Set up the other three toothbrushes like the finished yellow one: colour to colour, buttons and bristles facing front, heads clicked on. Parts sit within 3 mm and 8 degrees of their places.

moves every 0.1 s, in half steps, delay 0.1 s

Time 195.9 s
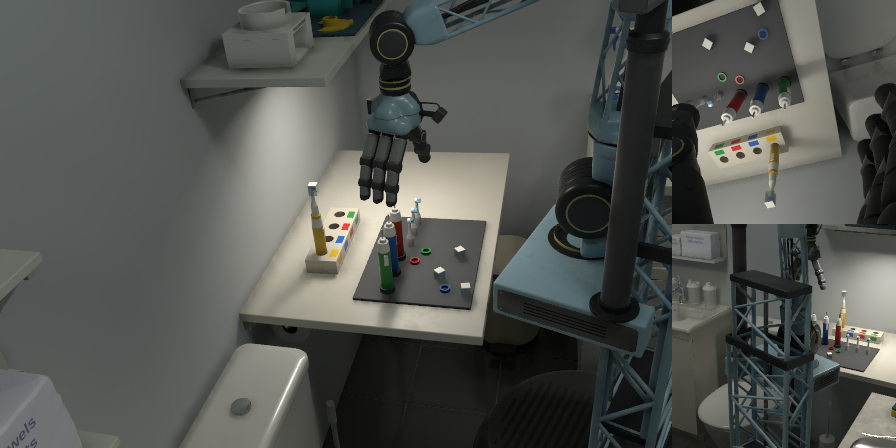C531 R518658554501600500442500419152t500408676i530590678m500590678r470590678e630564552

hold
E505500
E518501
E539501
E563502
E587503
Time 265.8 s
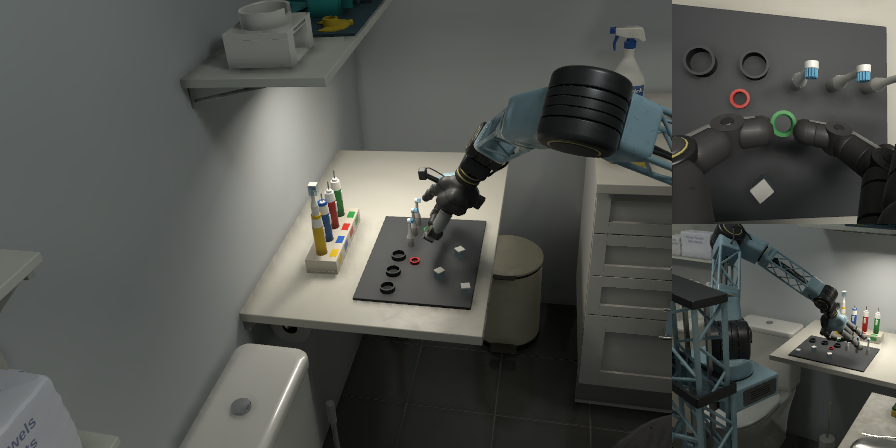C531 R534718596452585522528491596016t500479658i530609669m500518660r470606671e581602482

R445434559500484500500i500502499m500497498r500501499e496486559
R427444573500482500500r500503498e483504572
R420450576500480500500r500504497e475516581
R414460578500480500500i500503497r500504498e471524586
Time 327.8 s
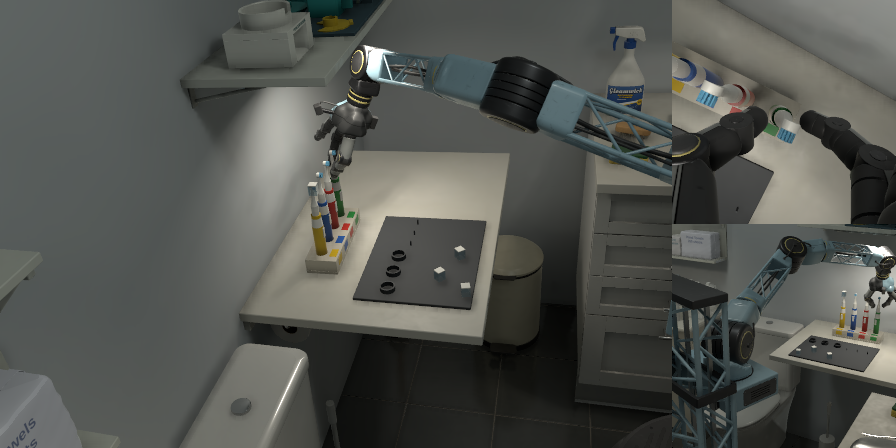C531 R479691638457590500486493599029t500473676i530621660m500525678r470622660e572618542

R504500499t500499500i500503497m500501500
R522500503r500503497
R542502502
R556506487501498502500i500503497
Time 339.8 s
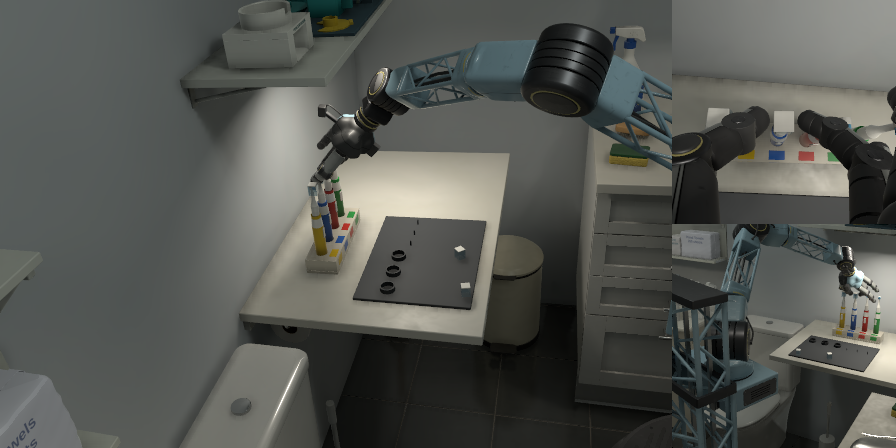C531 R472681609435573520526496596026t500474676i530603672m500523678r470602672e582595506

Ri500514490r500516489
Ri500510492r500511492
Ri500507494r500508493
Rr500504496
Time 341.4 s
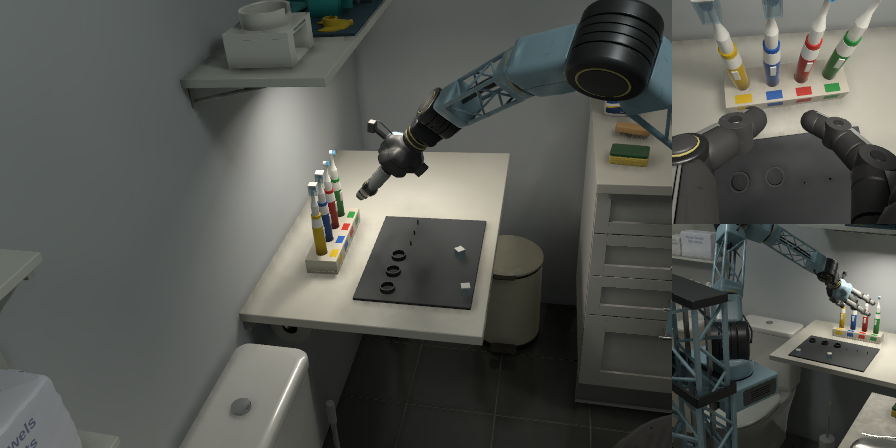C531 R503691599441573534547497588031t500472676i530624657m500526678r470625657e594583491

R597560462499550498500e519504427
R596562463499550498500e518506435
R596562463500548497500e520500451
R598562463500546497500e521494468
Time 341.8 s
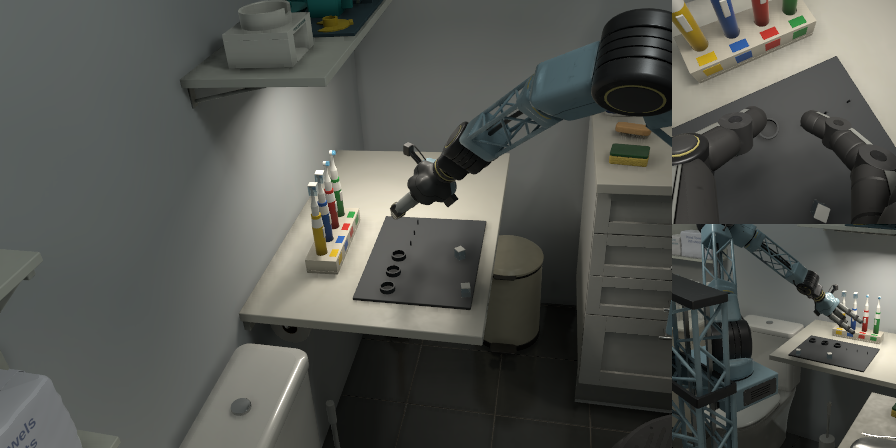C531 R523703592456574551574498567031t500472676i530624657m500526678r470625657e598584476

R598562463500544500500e518492481
R595562466500538500500e510502477
R588558469500530497500e501516469
R567546475500518497500e495530458
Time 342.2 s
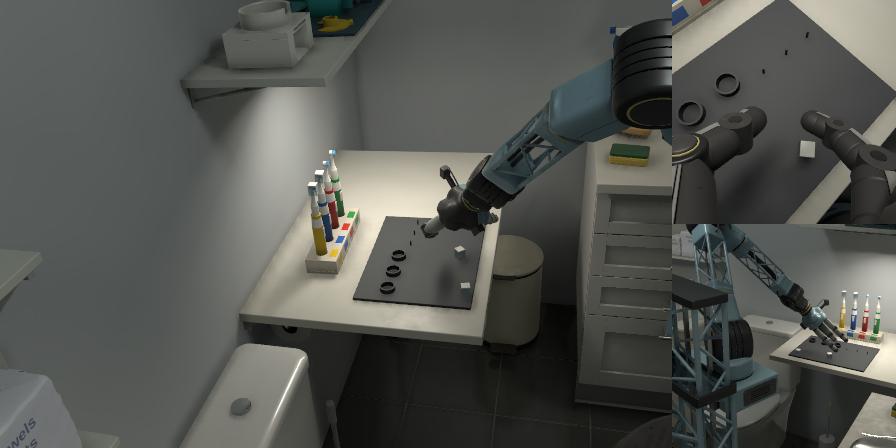C531 R543715585472574561590498544031t500472676i530624657m500526678r470625657e601585468

R549532484499510498500e492534458
R527518492e494520477
Re499504496
R501500502
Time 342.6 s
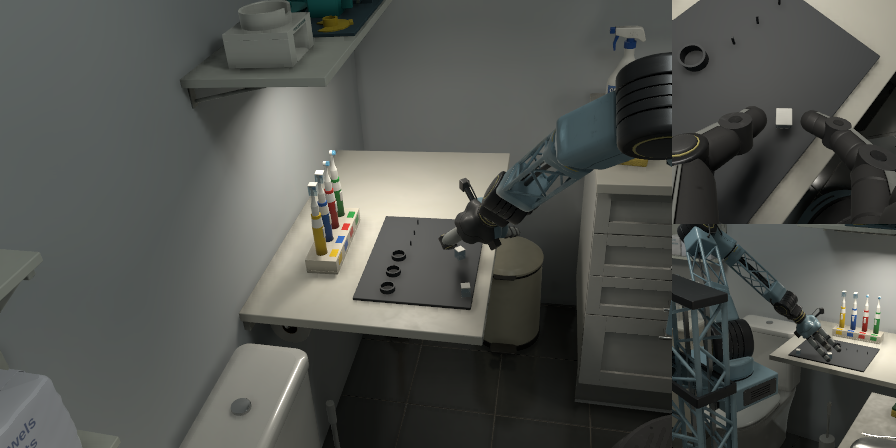C531 R552721582476574563592497538031t500472676i530624657m500526678r470625657e599593458

hold
R501502502
R498512507
R494524512
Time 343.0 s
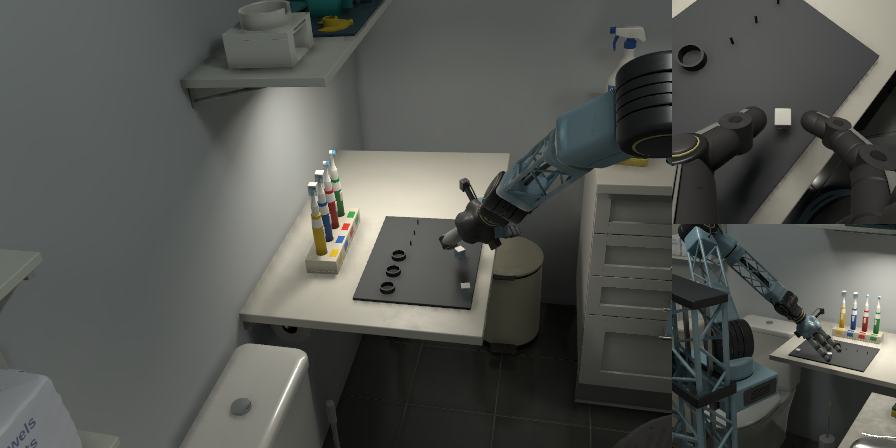C531 R552721582477574563593497538031t500472676i530624657m500526678r470625657e599593459

R493532513
R496534511
R499530506
R500524503
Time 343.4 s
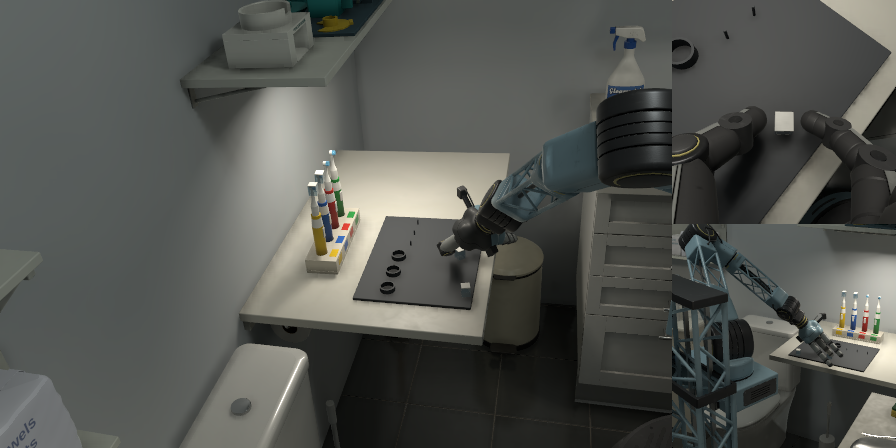C531 R551728585477574563593497538031t500472676i530624657m500526678r470625657e593603456

R500512500
R500504500
hold
Rt500502500m500498500
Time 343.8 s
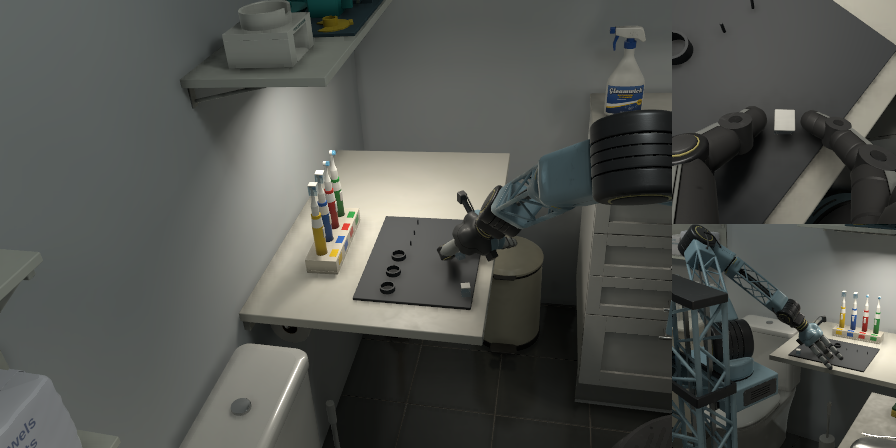C531 R551730585477574563593497538031t500472676i530624657m500526678r470625657e591608453

Rt500505500m500495500
hold
Rt500505500m500495500
Rt500505500m500495500
Rt500505500m500495500
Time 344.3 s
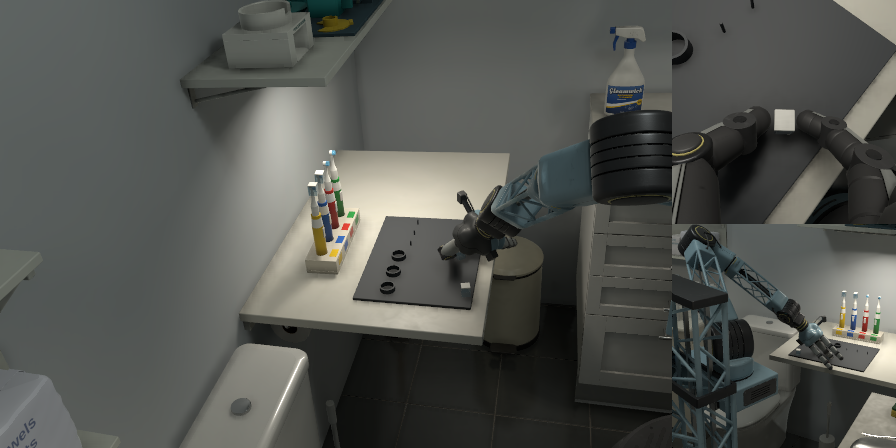C531 R551730585477574563593497538022t500476676i530624657m500522678r470625657e591608453

Rt500501500m500498500
Rt500503499i500497503m500494498r500498502
Rt500505498i500493506m500491496r500493506
Rr500492507
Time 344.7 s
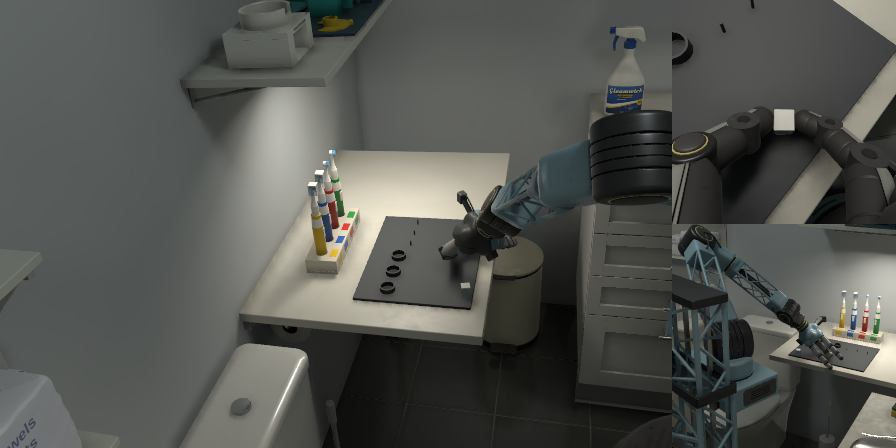C531 R551730585477574563593497538017t500479676i530624657m500519678r470625657e591608453

Rt500506498i500492506m500492497r500492507
Ri500492506r500492506
Ri500492506r500491506
R500496500i500492505r500493505
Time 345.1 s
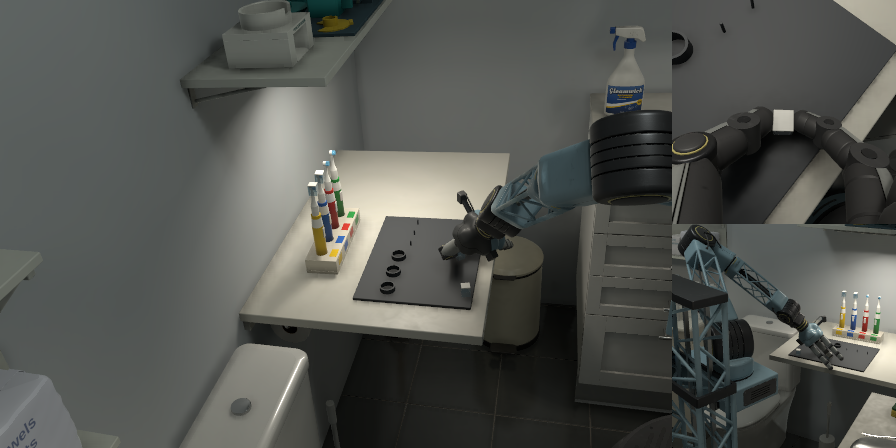C531 R551730585477574563593497538015t500479676i530615665m500517677r470616665e591608453

R497482502i500492505r500492505
R491466507500498500500i500492505r500492505
R469448519500490500500i500492505r500495503
R448436531500482500500i500492504r500496502
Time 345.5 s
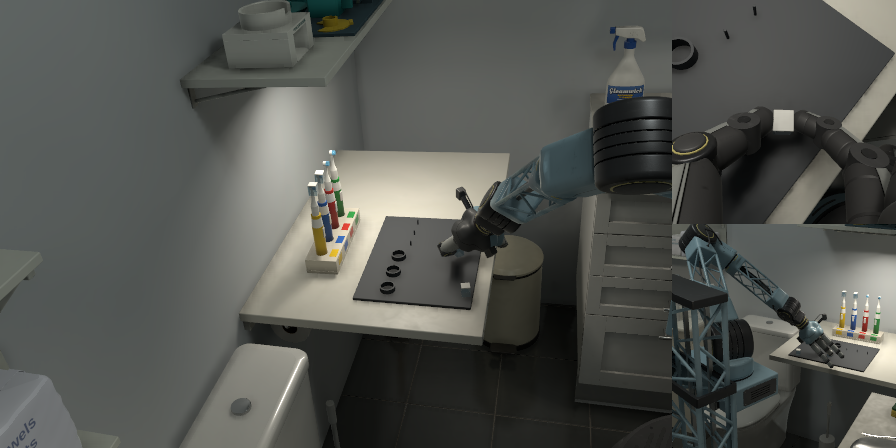C531 R550727585476574563592497538014t500479676i530606671m500517677r470606671e592603456

R431430542500474500500
R422426546500466500500r500497501e494478541
R416426548500462500500i500496501r500496502e487490541
R413428548500460500500e484492548
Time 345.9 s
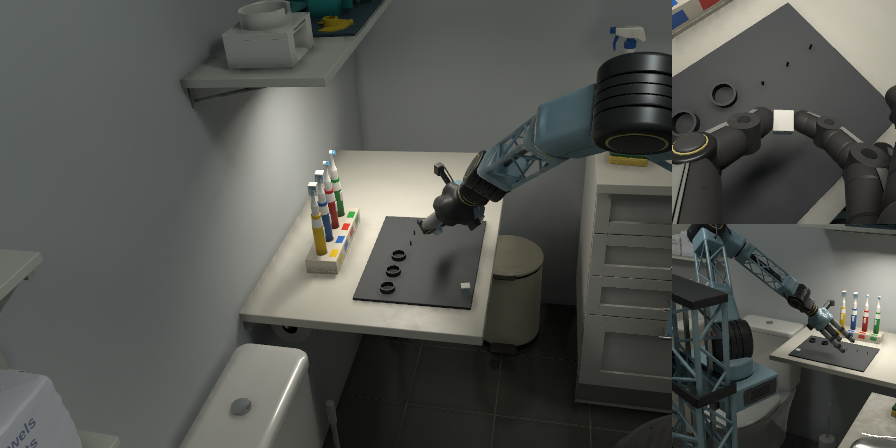C531 R537713593466574558584497554014t500479675i530598675m500517677r470601673e594594466

R416430551501458502500r500496502e483490559
R416430551501456502500e483486569
R413430551500456503500e484486579
R413432551498458501500e483490585
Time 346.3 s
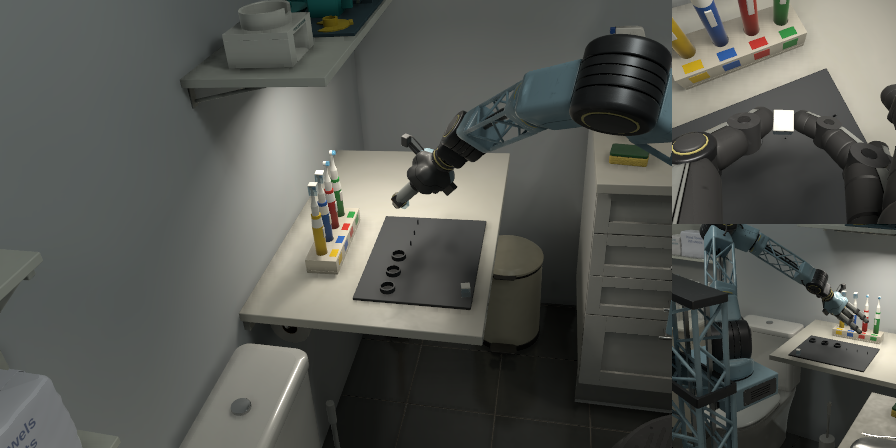C531 R518698603451574545565496576014t500479675i530594676m500517677r470597675e591591478

R413430551498460501500m500493498r500498501e481496586
R413430551501464502500e480502585
R416434548501470502500e480510577
R424442542500476503500e479514570
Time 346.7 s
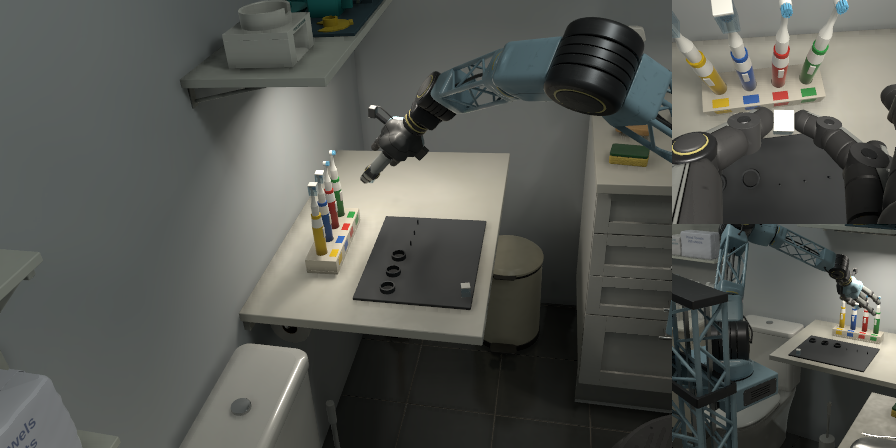C531 R500684613440575530541496591015t500480675i530594676m500518678r470596676e587590495

R439456533498484501500e482516552
R456468522500492503500e487512536
R476482509500496503500e495506517
hold
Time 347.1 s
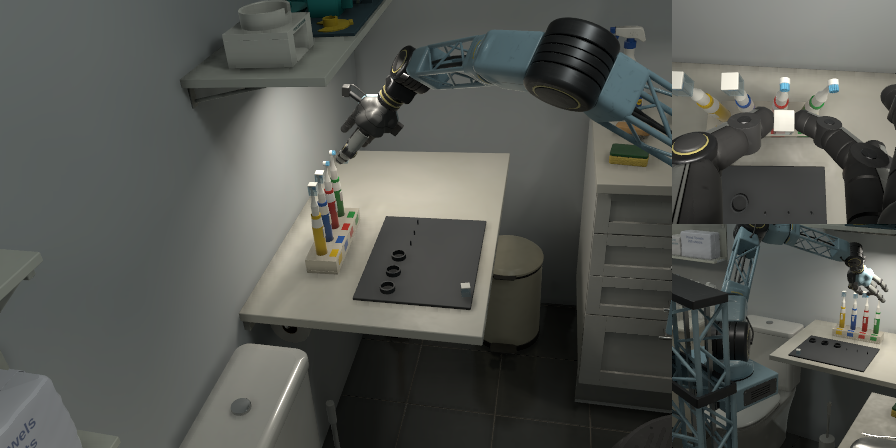C531 R487674620437575522529496595015t500480675i530594676m500518678r470595676e583593506

R500500500
hold
R498502501501500502500
R494502502503500510500
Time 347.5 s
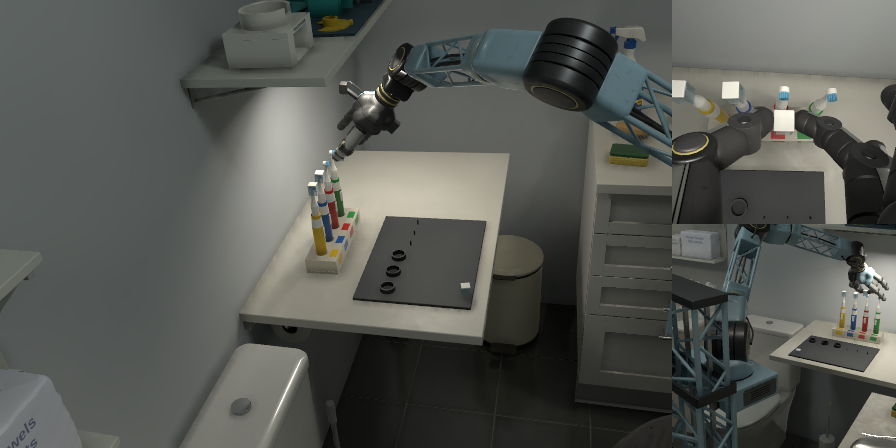C531 R486673620436574522529497596015t500480675i530594676m500518678r470595676e583593507

R488502504505500519500
R487504506505498526500
R485504507506498531500e503496508
R485506507506500531500
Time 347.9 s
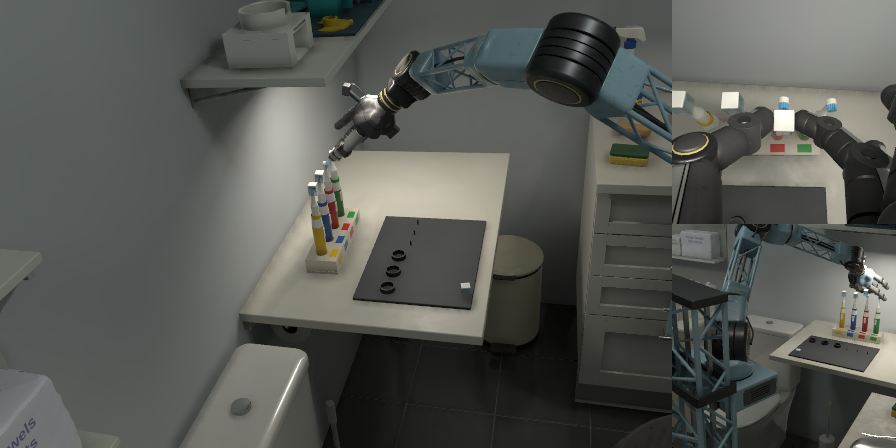C531 R483673621428566523528497596015t500480675i530594676m500518678r470595676e585591508

R484506505508500529500
R487504506507500525500
R491504505506498521500
R494506502504498515500
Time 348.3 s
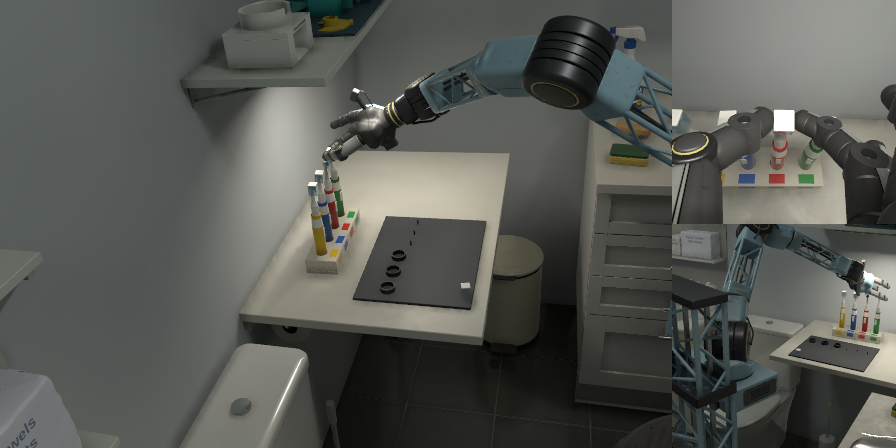C531 R480674622417549526529498596015t500480675i530594676m500518678r470595676e583594509

R498510501502500509500
R498508501
R497504500
R497500500
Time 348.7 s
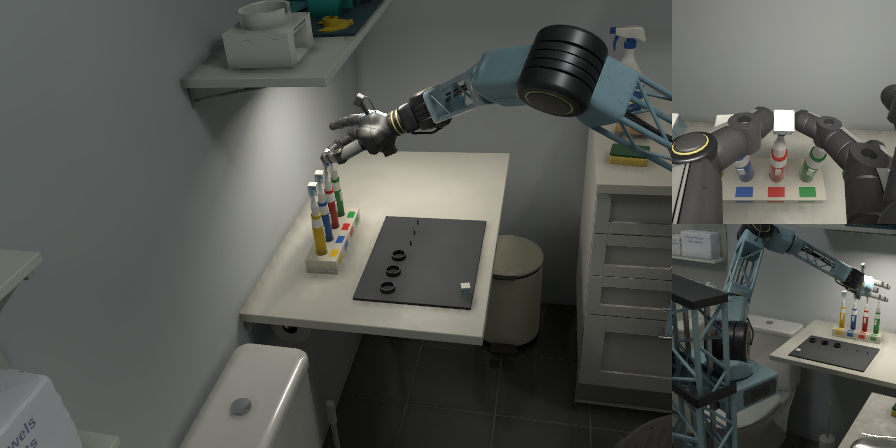C531 R479676623413542526528498596015t500480675i530594676m500518678r470595676e581596509

R496500501499500496500
R493498501495500484500
R490498503492500473500e511484514
R491496505491500466500e500498510
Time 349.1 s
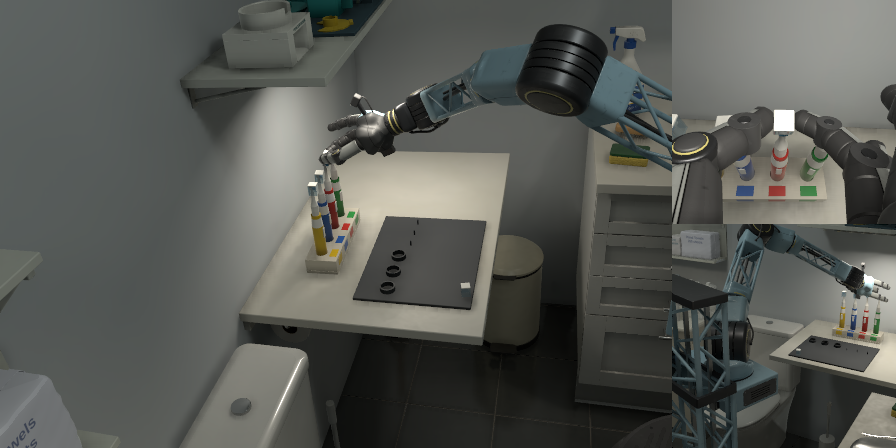C531 R478676623415547526528499596015t500480675i530594676m500518678r470595676e581596510

R491500505493500465500e492512506
R491502502493500465500e486520508
R494504502492500471500
R497502502495500481500
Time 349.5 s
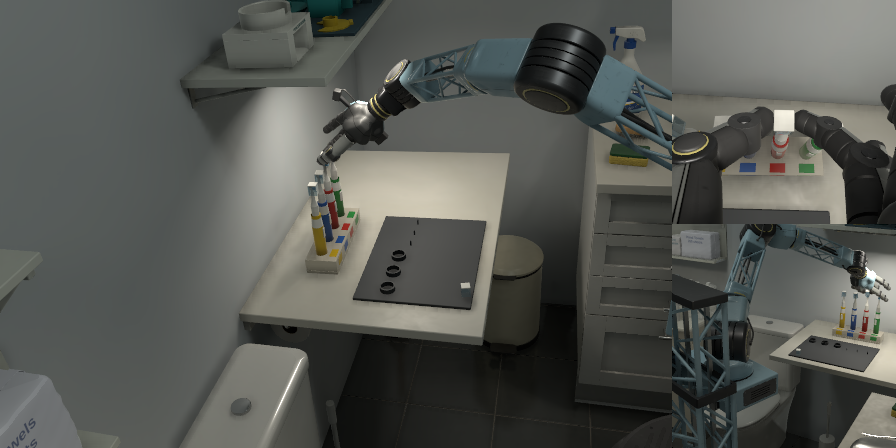C531 R476676623429567522528498596015t500480675i530594676m500518678r470595676e580597512

hold
hold
hold
hold
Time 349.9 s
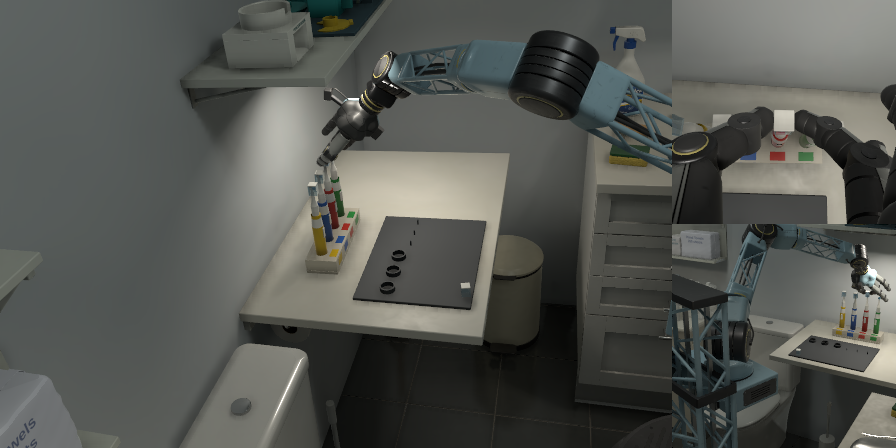C531 R476677623435573521527497596015t500480675i530594676m500518678r470595676e579599513

hold
hold
hold
R500504500
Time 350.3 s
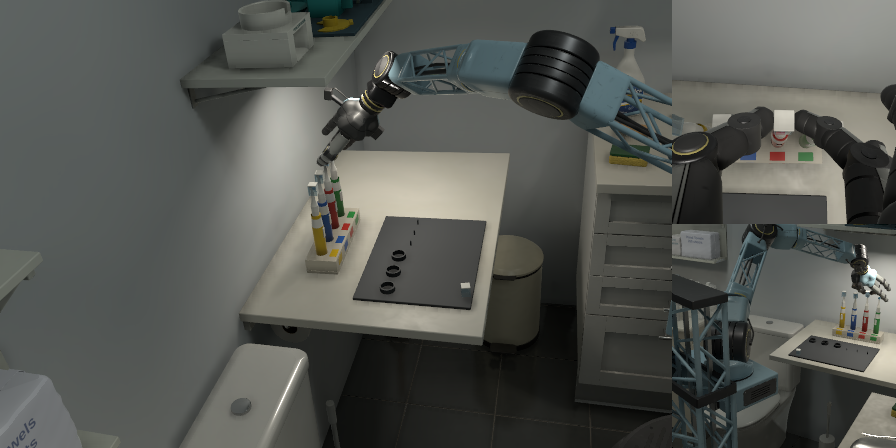C531 R476677623435573521527497596015t500480675i530594676m500518678r470595676e579599513

R500508500
R501512502
R501512502
R501512502
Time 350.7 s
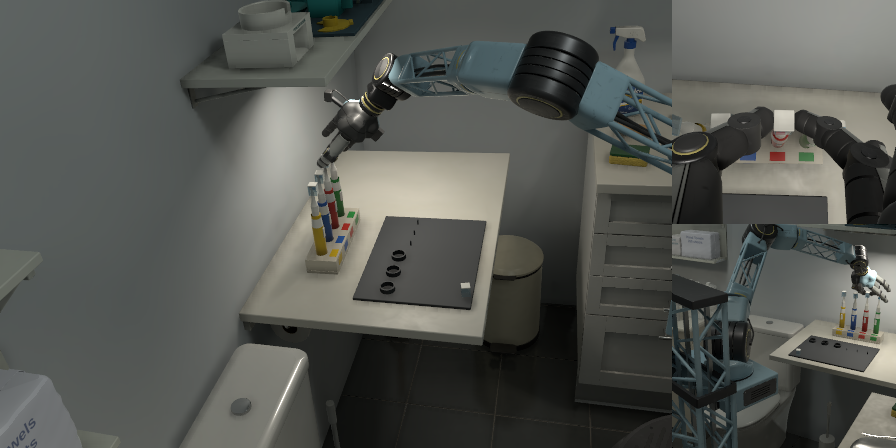C531 R476678623435573521527497596015t500480675i530594676m500518678r470595676e579599513

R502512499
R502508499
hold
R500500500
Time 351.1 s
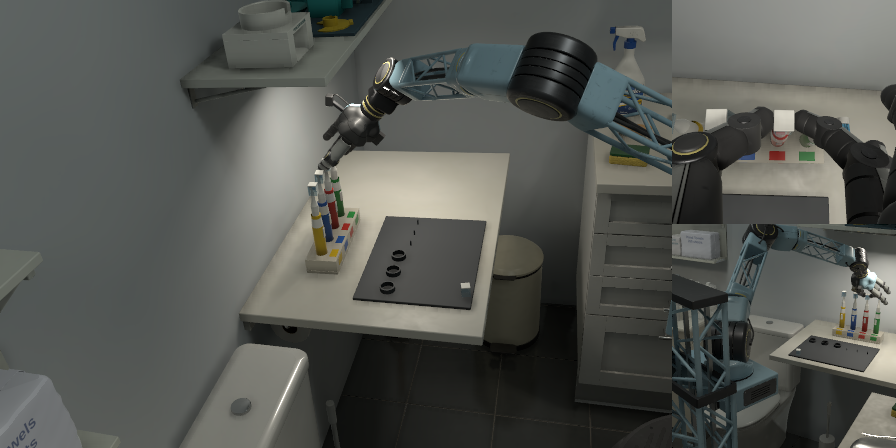C531 R476681623435573521527497596015t500480675i530594676m500518678r470595676e578600514

hold
Rm500493498
Rt500502499m500497499
Rt500499500m500501500
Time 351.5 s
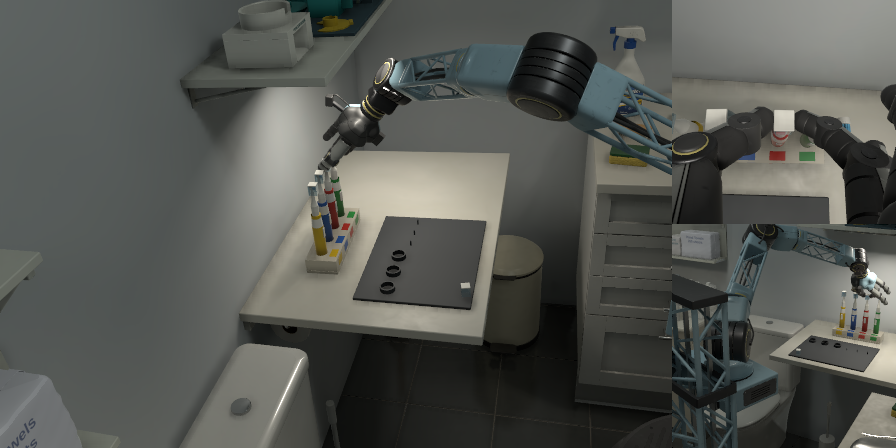C531 R476681623435573521527497596015t500480675i530594676m500518678r470595676e578600514

hold
Rt500499500m500501500
Rt500499500
Rt500498500i500502499m500502500r500502499
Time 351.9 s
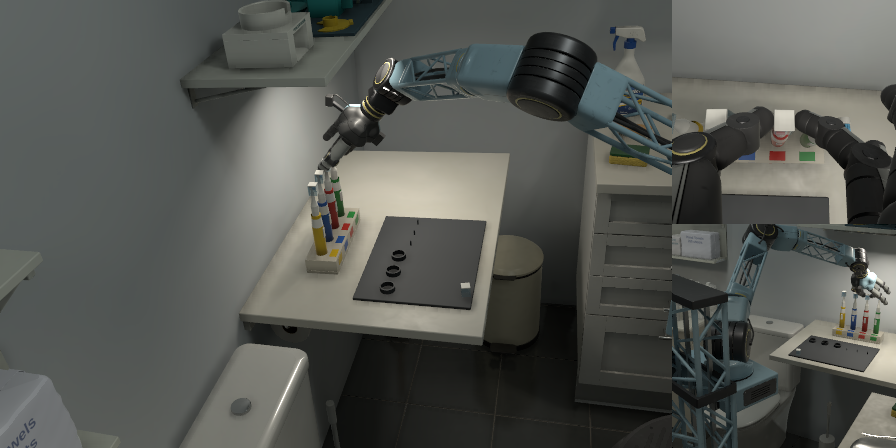C531 R476681623435573521527497596018t500478676i530594676m500520678r470595676e578600514

Rt500495500m500504500
Rt500496500i500504498r500504498
Ri500514493m500503500r500515491
Ri500521488m500502500r500520488
